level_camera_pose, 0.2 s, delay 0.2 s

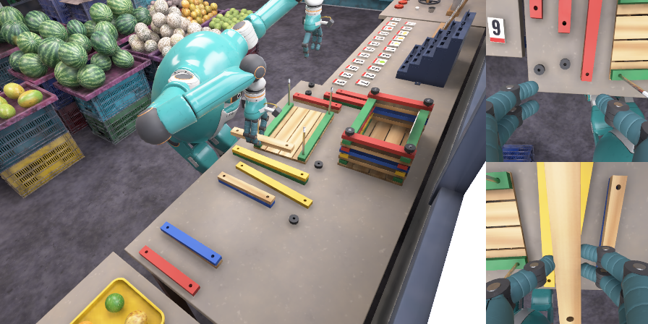R -14 613 745, 0 100 -1, -52 -1 -85, 22, tips 0 -20 145, 12 20 146, -12 20 146. L 228 565 1224, 0 100 0, -58 0 -81, 61, tips 0 40 145, 12 -39 147, -12 -39 147. Base. Camera 1585, -7 69 72, 99 10 0
R497653436500600499448499415022t500500500i500500500m500500500 L557641556500600500442500419061t500500500i500500500m500500500 B500500500

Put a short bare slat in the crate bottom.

R507649453499600500449499414007t500519492i500484494m500484494 L557641556500600500442500419062i500499500m500499500
